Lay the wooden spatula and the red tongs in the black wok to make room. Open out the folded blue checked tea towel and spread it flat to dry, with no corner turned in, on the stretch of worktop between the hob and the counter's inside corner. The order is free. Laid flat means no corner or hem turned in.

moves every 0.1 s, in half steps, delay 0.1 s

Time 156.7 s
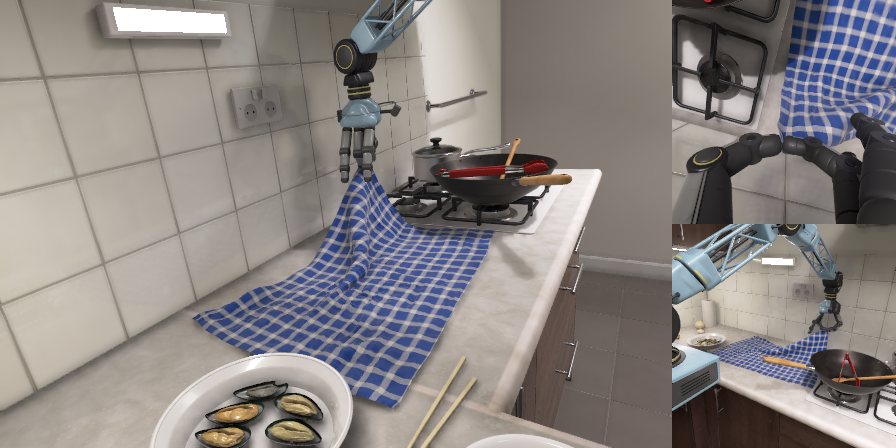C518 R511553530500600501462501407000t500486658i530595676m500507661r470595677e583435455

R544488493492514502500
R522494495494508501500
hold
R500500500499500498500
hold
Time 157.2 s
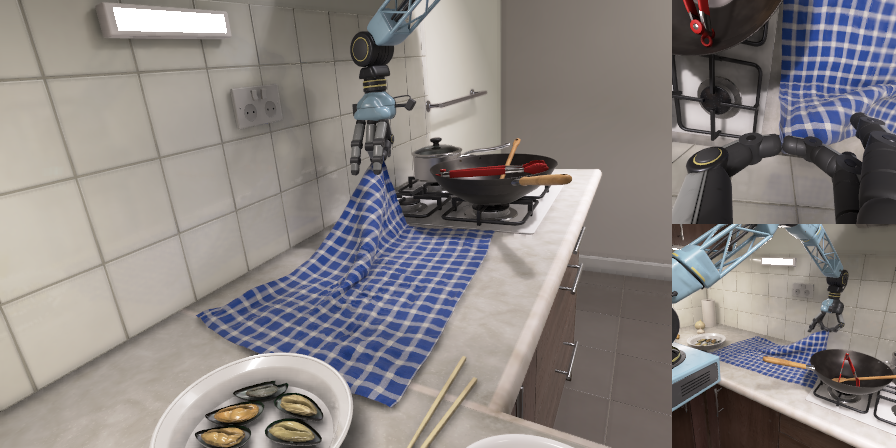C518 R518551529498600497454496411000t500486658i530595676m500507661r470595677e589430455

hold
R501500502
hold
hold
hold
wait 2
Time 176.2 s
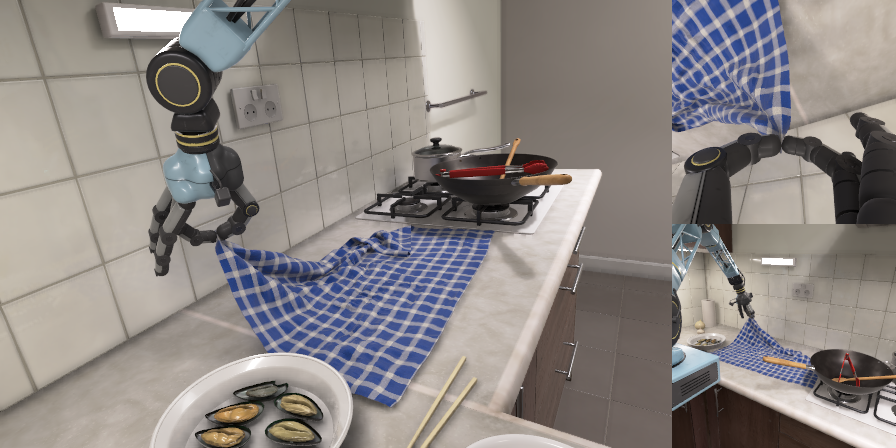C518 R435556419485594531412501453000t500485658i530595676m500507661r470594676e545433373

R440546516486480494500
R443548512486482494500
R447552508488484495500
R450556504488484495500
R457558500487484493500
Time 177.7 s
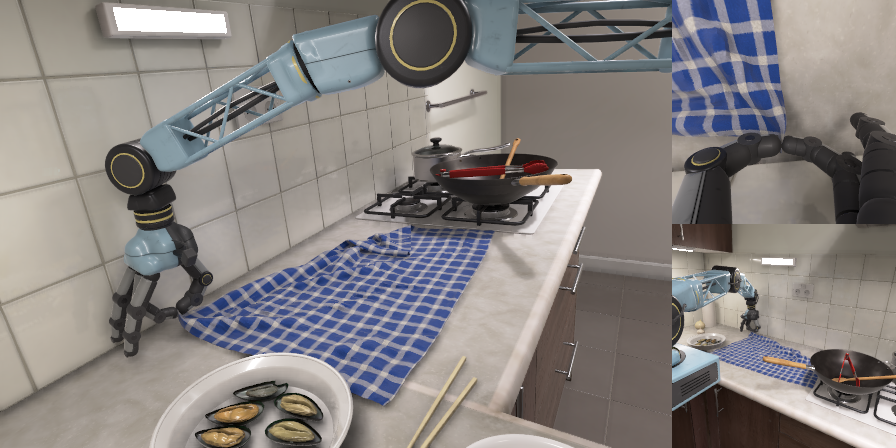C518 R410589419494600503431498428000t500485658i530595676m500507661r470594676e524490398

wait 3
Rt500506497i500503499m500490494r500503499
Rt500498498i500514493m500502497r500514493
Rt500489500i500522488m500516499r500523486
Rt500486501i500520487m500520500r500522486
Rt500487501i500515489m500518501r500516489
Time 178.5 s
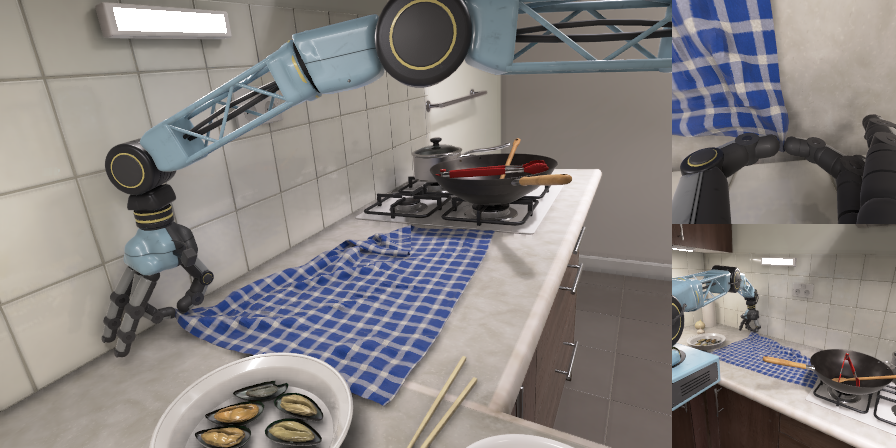C518 R410589419494600503431498428012t500480657i530611668m500515659r470611668e525489398

Rt500493500i500510491r500510492
Rt500497500m500503500r500505495
hold
Rr500505496
Rr500505496
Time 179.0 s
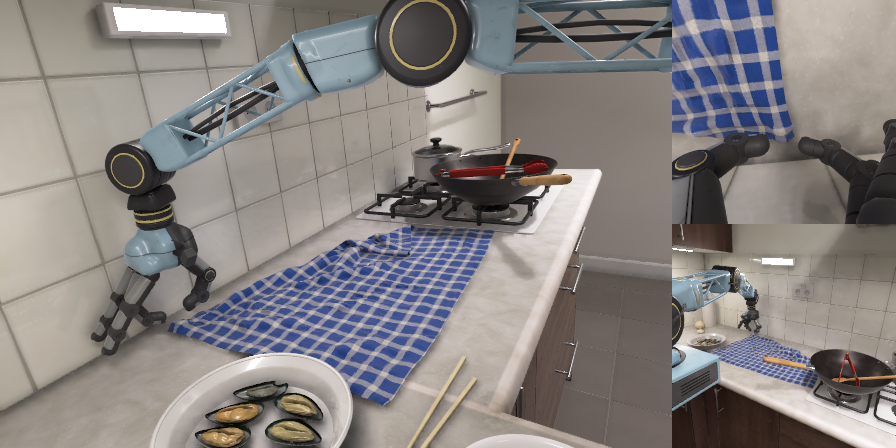C518 R410589419494600503431498428034t500470658i530624657m500528660r470620661e525489398

hold
hold
R513488491t500502500m500498500
R526474481t500505500m500495500
R541462476500502500500t500501500m500499500
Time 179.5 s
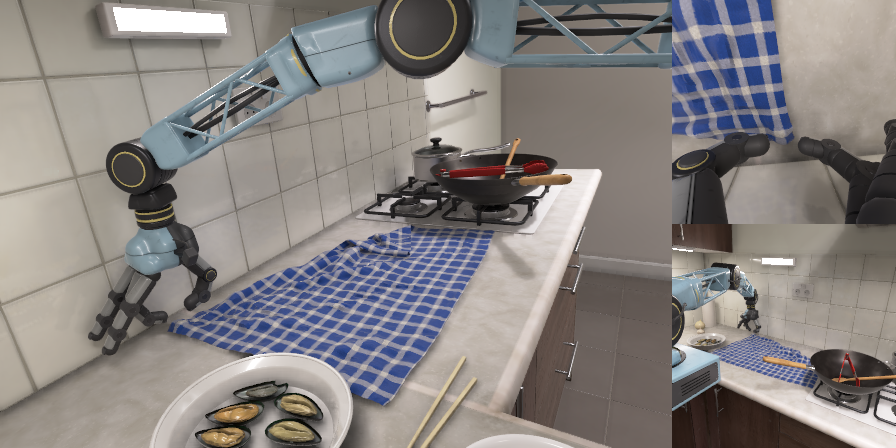C518 R411589419494600503431498428034t500470658i530624657m500527660r470625657e525486398

R555464475499508498500t500502499i500500501m500497499r500499501
R568468479497516499500t500499500i500501500m500499500r500499500e533390480
R580472484497526499500m500500501r500500499
R590478490497534499500t500502500i500498502m500496499r500499501
R595484495497540499500t500501500i500499501m500499500r500502499
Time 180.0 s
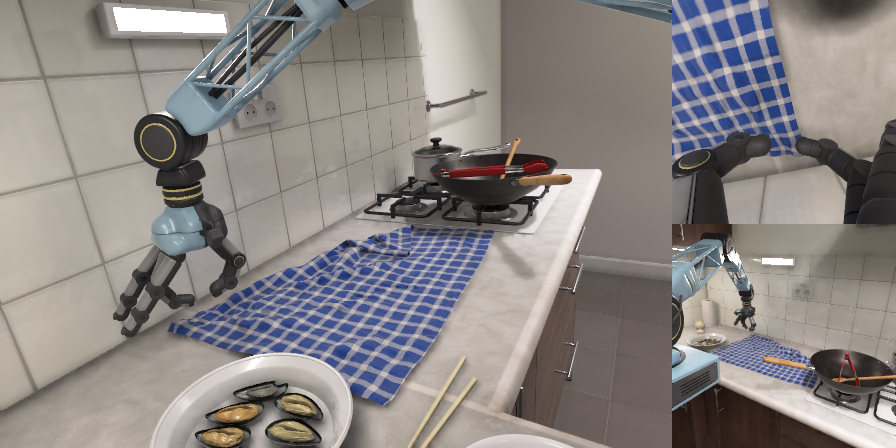C518 R427580413493600503423497437028t500473658i530626656m500524660r470623658e533458394

R598486497497542499500m500498499r500500501
R600486496497542499500t500504498i500498502m500495498r500497503
R601490494496542500500t500501500i500500499m500500501r500499500
R601496494496544500500t500502499i500499501m500497499r500499500
R601504494497544499500t500500501i500502498m500503501r500502498
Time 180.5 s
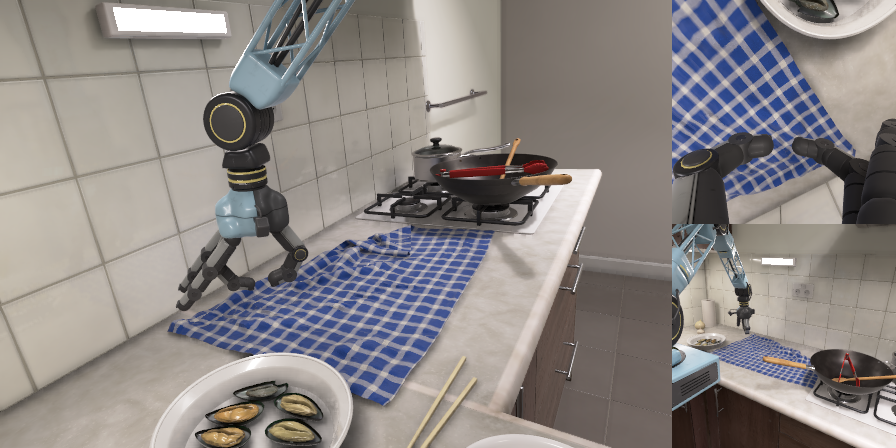C518 R457576411493600503403494475022t500475657i530622659m500520659r470622659e545434389

R597512491496544497500i500504496m500502501
R596520489496544497500i500503497
R597526491497542499500i500503497
R595530488497542499500i500504496
R589530489497540499500
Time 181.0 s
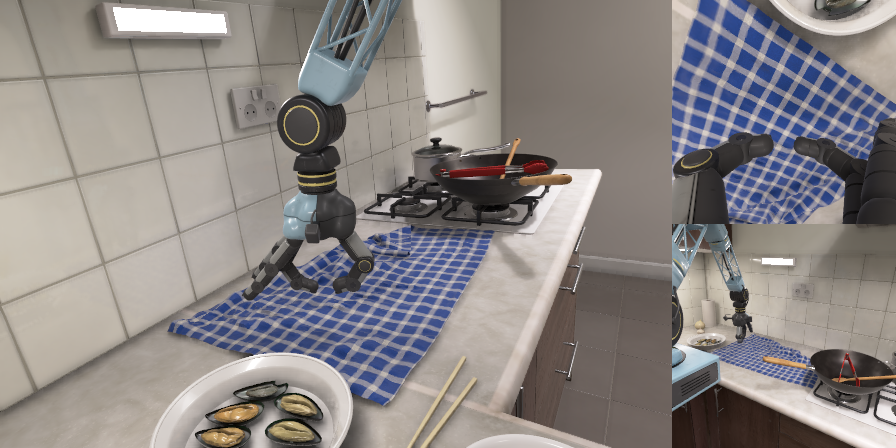C518 R484581409494600503402493517024t500475658i530622660m500522660r470625657e555422383

R578536490497536499500
R566538492497530499500i500503497
R540538494497516499500
R514534497500506500500
R502522499
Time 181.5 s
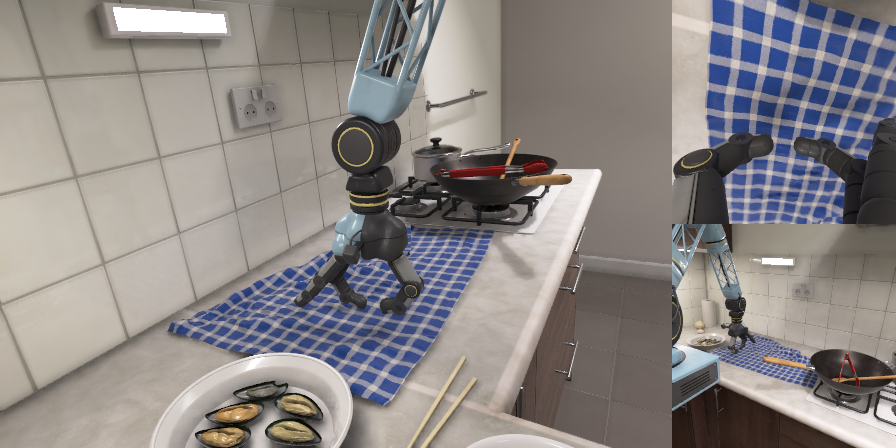C518 R500591406494600502410494542024t500475658i530621660m500522660r470625657e556420382

R500508500
Ri500503497
hold
R500502500
R499512498i500503497
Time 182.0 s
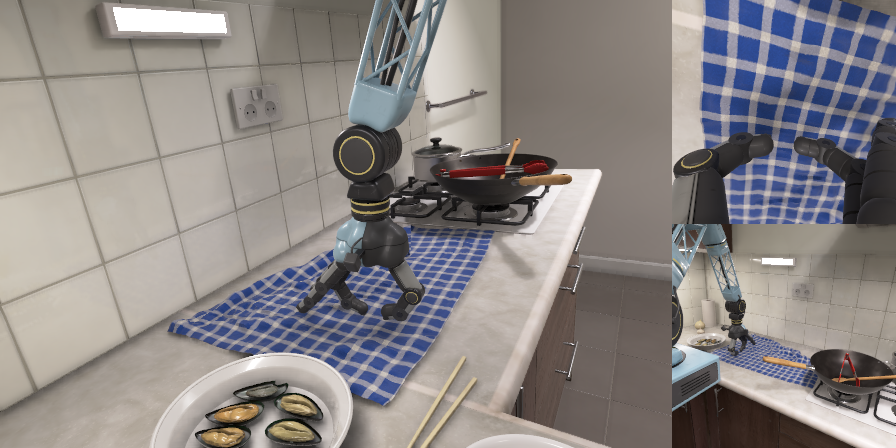C518 R500593406494600503410494543024t500475658i530620661m500522660r470625657e554422382

R500520500499500498500
R500516500
Ri500503497
hold
Ri500503497
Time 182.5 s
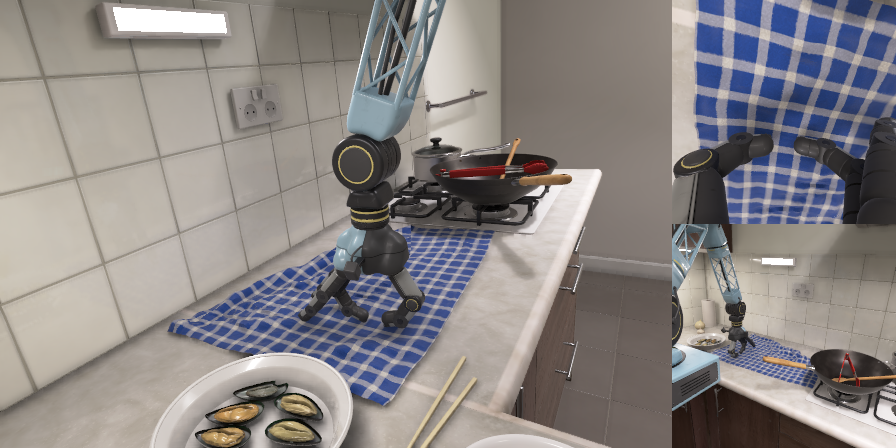C518 R500596406495600502410495543024t500475658i530618663m500522660r470625657e552424383

Ri500507494
R500502500
R501506502i500508493
R501508502i500503497
R500506500
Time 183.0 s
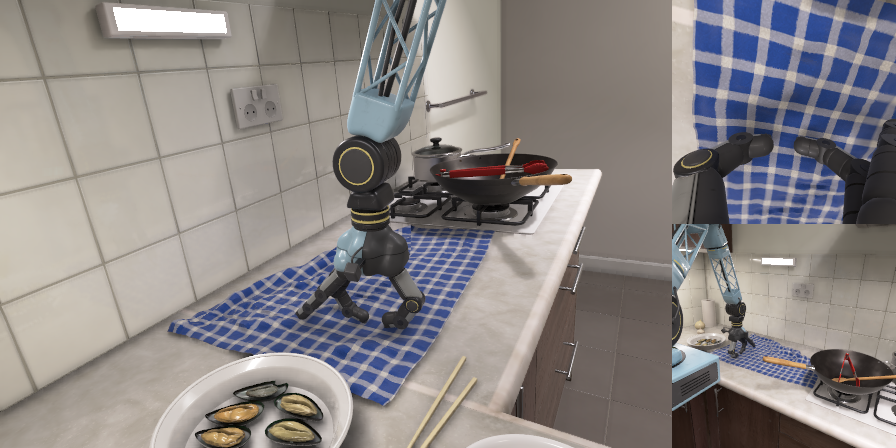C518 R500597406495600502410495543024t500475658i530624658m500522660r470625657e552425383

R500506500
R500506500
R500500500
hold
hold
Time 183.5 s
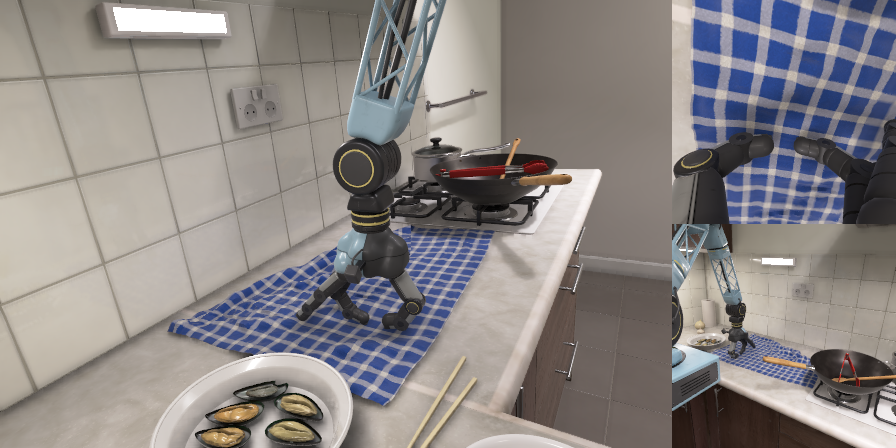C518 R500597406495600502410495543024t500475657i530625657m500522660r470625657e552425384

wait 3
Rt500499501
R510500493
R522502482501500502500
R530502475
R530504475
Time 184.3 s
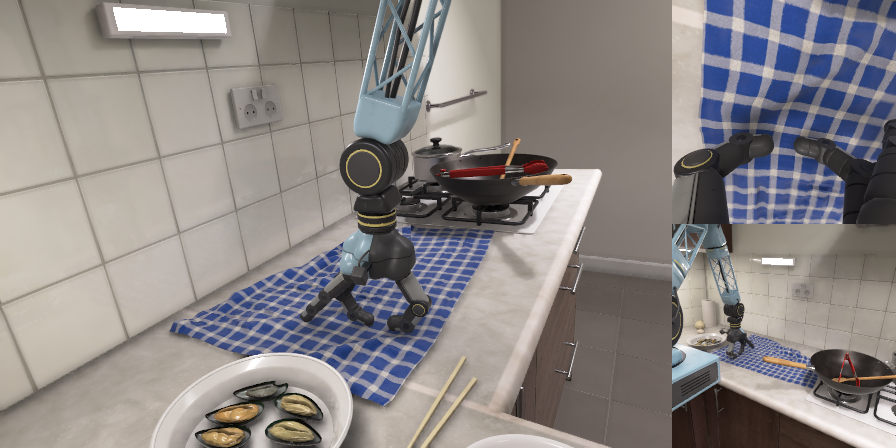C518 R503597404494600503410494543023t500476657i530625657m500522660r470625657e552424383

R519504485
R508502494t500498502
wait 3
Rt500497503
hold
hold
R503490501t500496502
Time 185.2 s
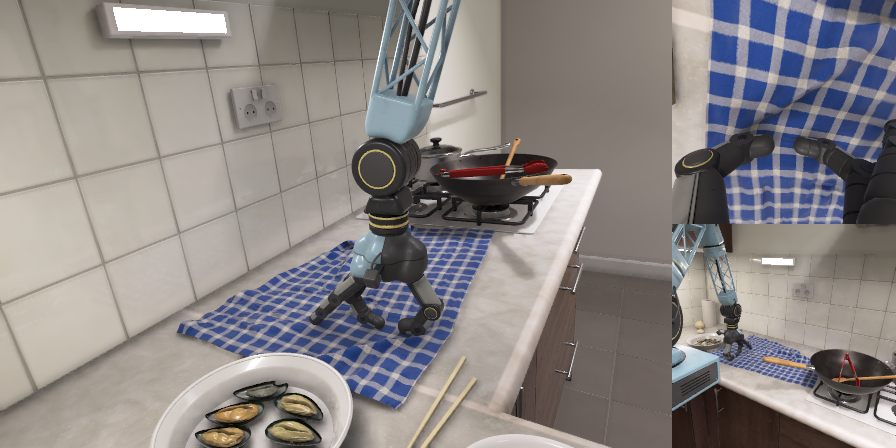C518 R506597401495600503410494543023t500476658i530625657m500522660r470625657e554423381

R507472505
R515460519501494502500t500498500
R523458540501488502500t500501499
R533468562500480500500
R544482578499472498500t500502499
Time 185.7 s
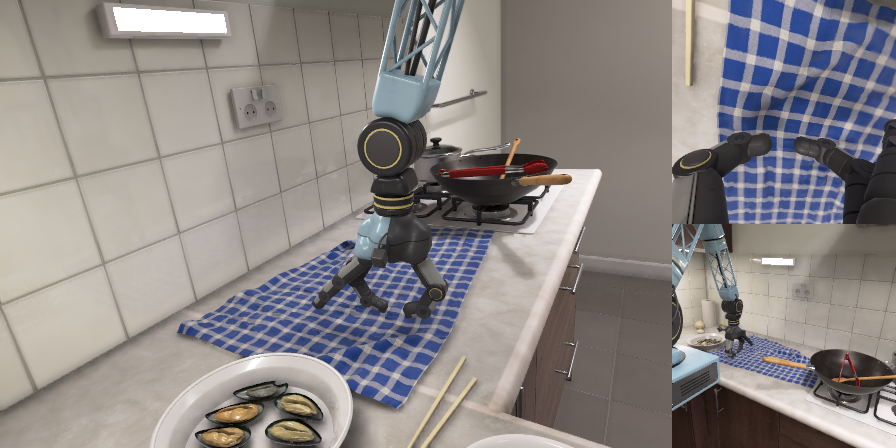C518 R509590405493600503408493538026t500473659i530625657m500522660r470625657e560417384

R549492587499466498500e531488583
R551496591500464500500e528492574
R551498591500464500500e525496564
R553500590499466498500e525500559
R553500590499466498500e530500565
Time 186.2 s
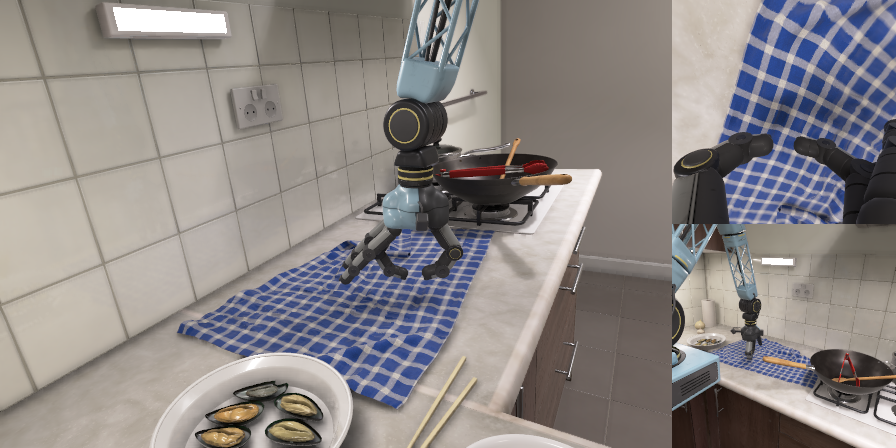C518 R521587426493600501401493512024t500475658i530625657m500522660r470625657e568413404

R550500589500464500500
R550498589500464500500
R551500591500466500500
R552500593500464500500
R553500592502464499500
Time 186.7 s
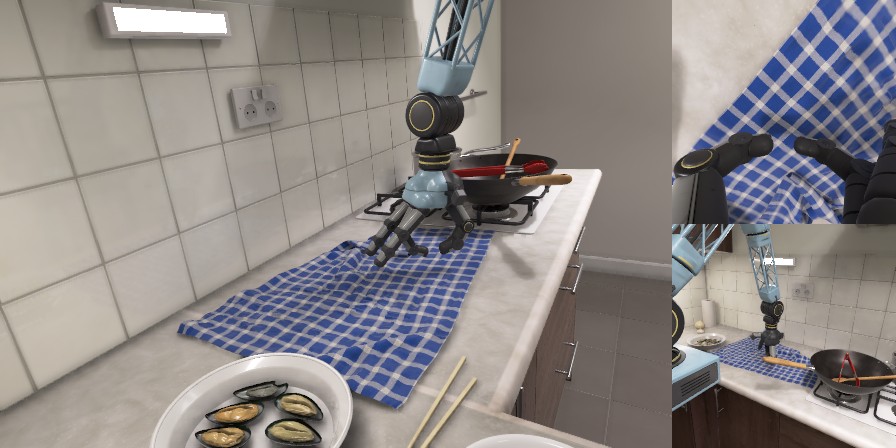C518 R536587453494600498403493475024t500475658i530625657m500522660r470625657e580413424

R551502586502466499500
R544508578500470500500
R535518561500478500500
R517530532500488500500
R505530509
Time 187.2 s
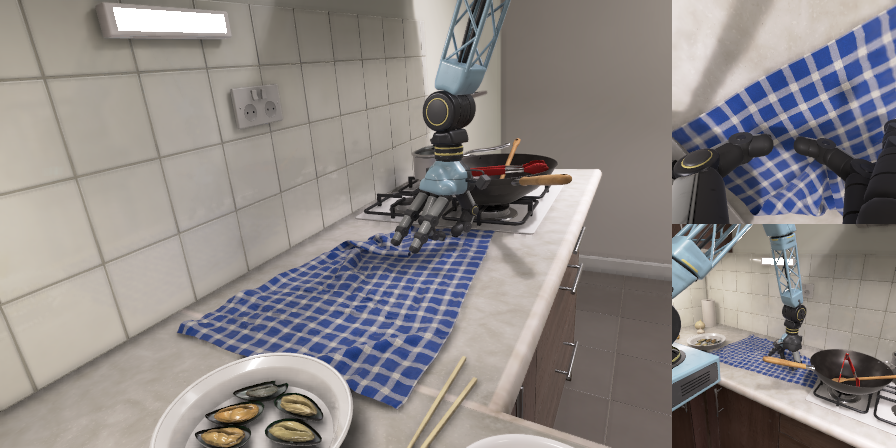C518 R549589474494600496415493447024t500475658i530625657m500522660r470625657e592417442

R500516500
hold
hold
hold
R498512501
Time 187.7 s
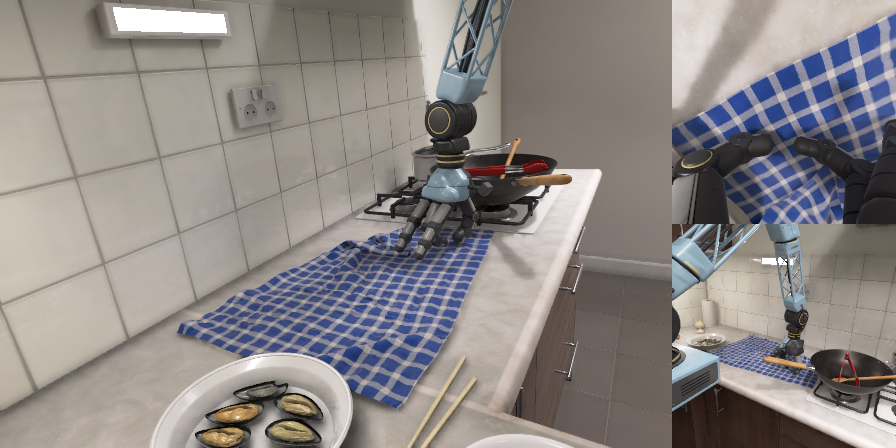C518 R549593476495600496416493446024t500475658i530625657m500522660r470625657e591420445

R498520501502500499500
R500514500
R499504498
hold
hold
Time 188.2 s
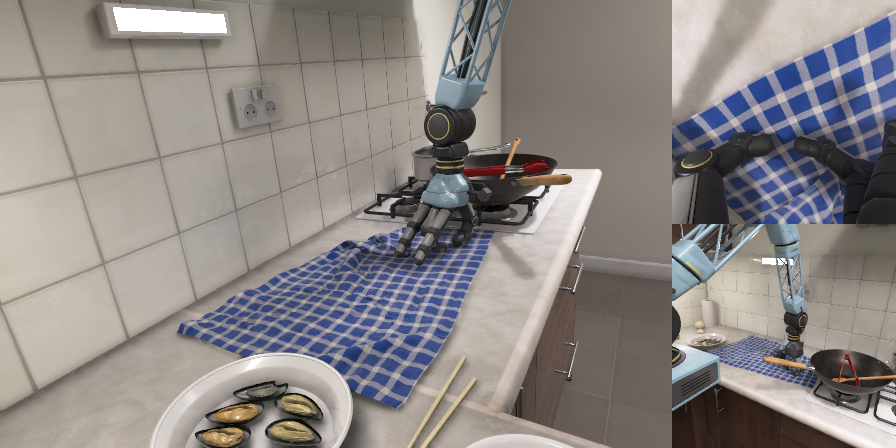C518 R549596476495600497416494446024t500475658i530625657m500522660r470625657e589422446

hold
R500502500
R500506500
R500508500
R500506500
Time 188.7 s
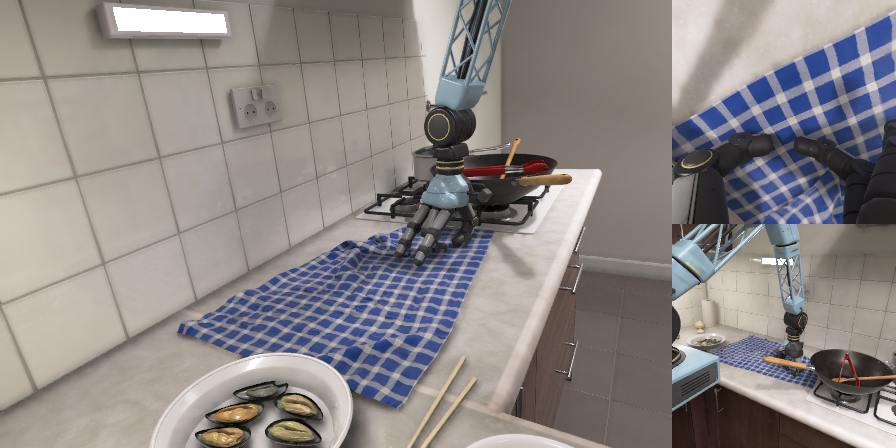C518 R549597476495600497416494446024t500475658i530625657m500522660r470625657e589422446

R500506500
R500500500
hold
hold
hold
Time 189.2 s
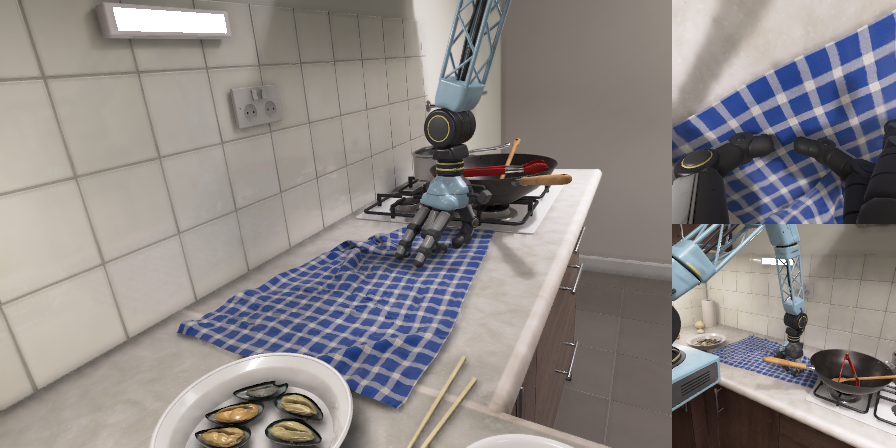C518 R549597476495600497416494446024t500475658i530625657m500522660r470625657e588423446

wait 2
R503500496
R514500488
R526502477
R533502469
R535502468
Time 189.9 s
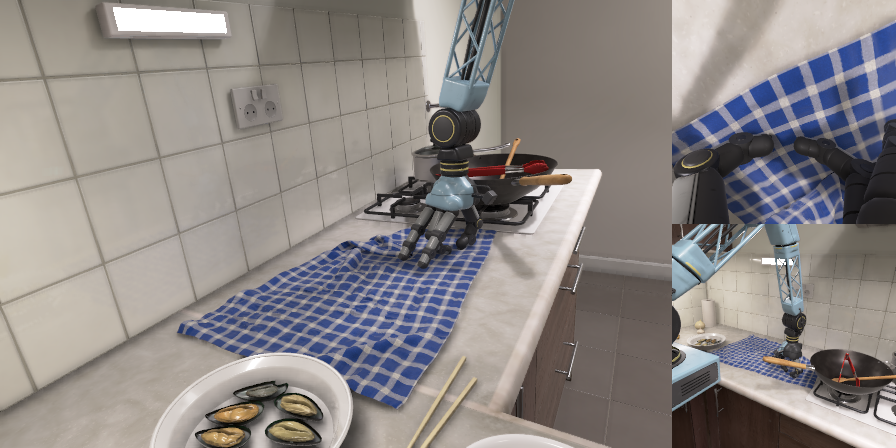C518 R552597473495600497416494446023t500476658i530625657m500522660r470625657e589421446

R535502468t500499501
R533502469498502501500
R532504471
R528504476
hold
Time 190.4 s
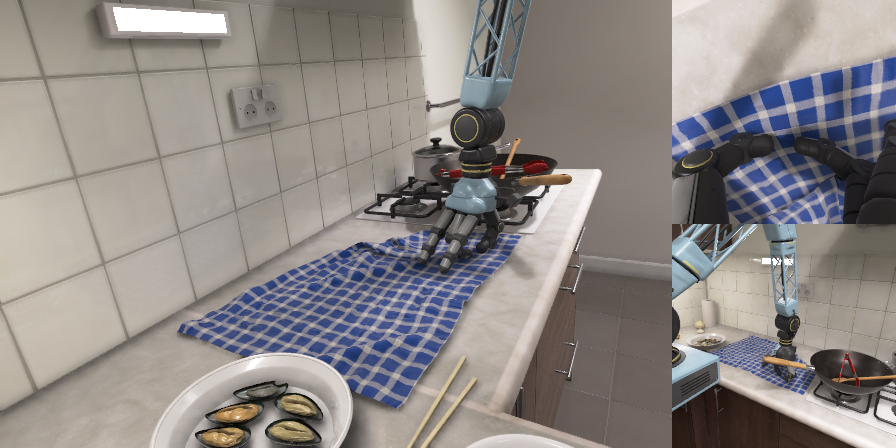C518 R561597465495600497416494447023t500476657i530625657m500522660r470625657e593418445

R504502495t500498502
hold
hold
R501502502
R504502512t500497502
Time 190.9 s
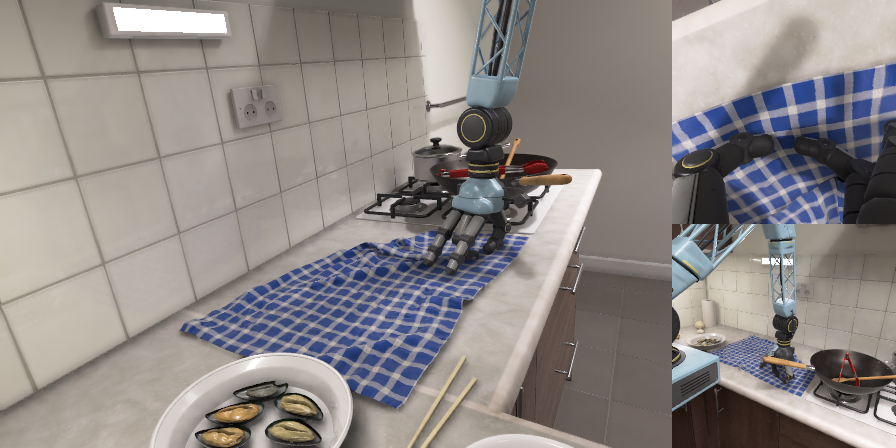C518 R563597463495600497416494447023t500476657i530625657m500522660r470625657e593418445

R505502518
R503504514
R501504506
hold
hold
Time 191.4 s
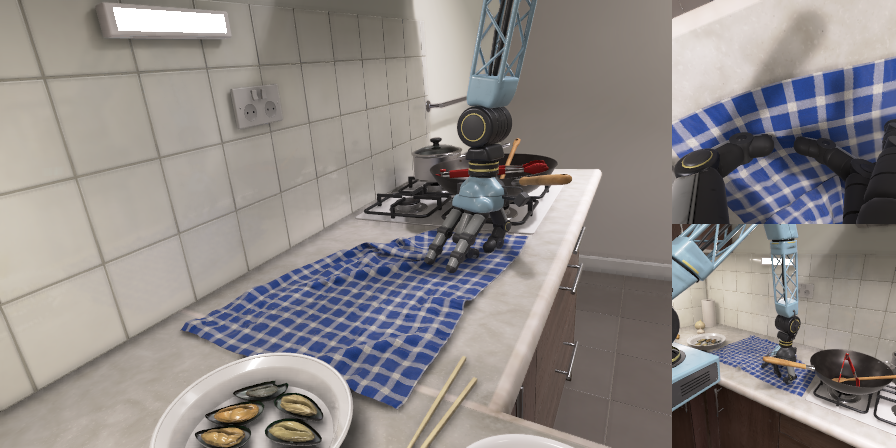C518 R564597465495600497416494447023t500476657i530625657m500522660r470625657e595418446

R496484502t500495502m500502500
R489466501t500491502m500505500
R481456499500498500500t500494501m500505500
R471454497500494500500t500498499
R457462500500488500500
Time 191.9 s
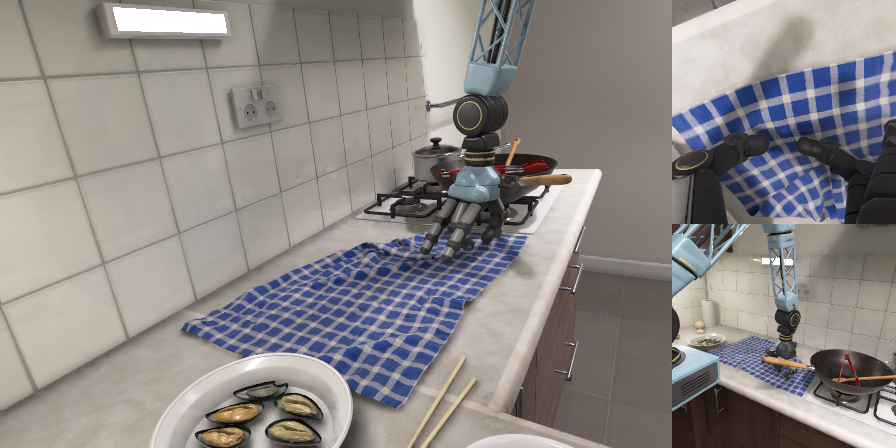C518 R561590465495600497416494446034t500469659i530625657m500526660r470625657e596414442

R446474501500484500500
R438484503500482500500
R436490503498480501500
R436494503498478501500
R436496503500478500500
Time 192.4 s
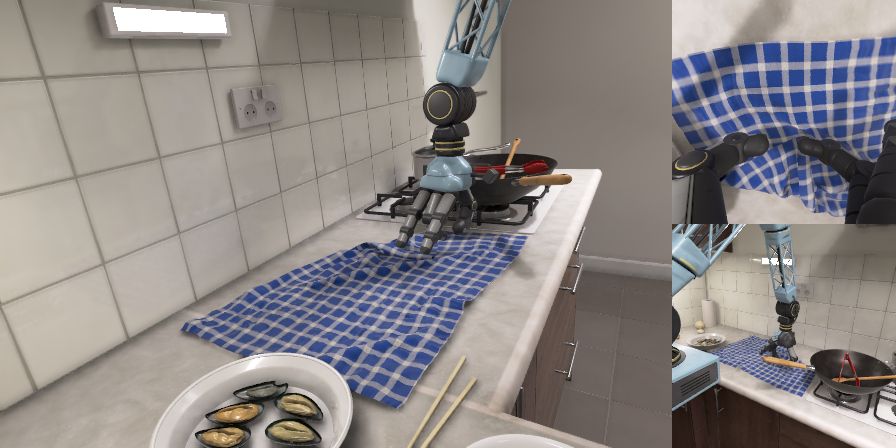C518 R545584465495600495427493433035t500470658i530625657m500527660r470625657e594413438

R436496503500478500500
R437496502501478502500
R447496503501482502500
R461498503500486500500
R478498501
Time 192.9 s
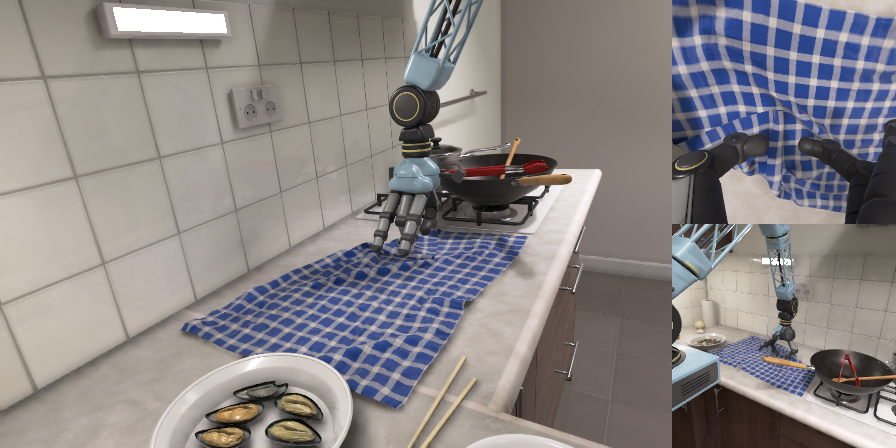C518 R530583466496600495441493420035t500470658i530625657m500527660r470625657e588417439

R493500499499498503500
hold
hold
R498512510502500499500
R499526519
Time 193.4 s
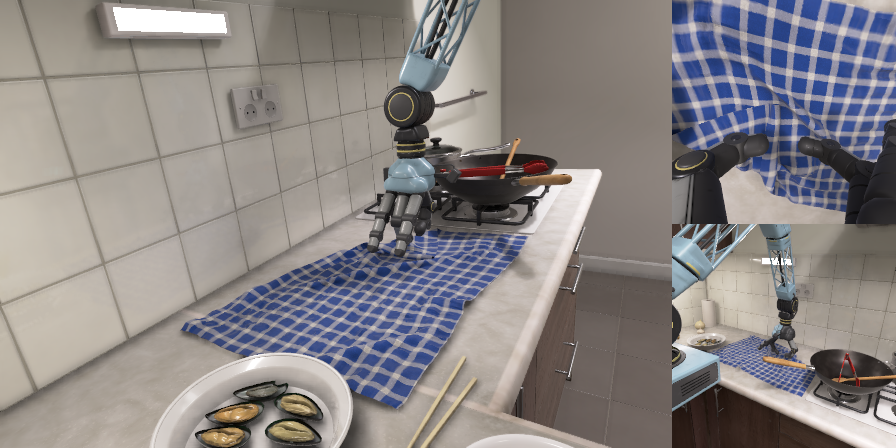C518 R528584466496600494443493418035t500470658i530625657m500527660r470625657e587418440

R496536522502500499500
R496538522e474530511
R497536515502500499500e475526509
R498530510
R502526504
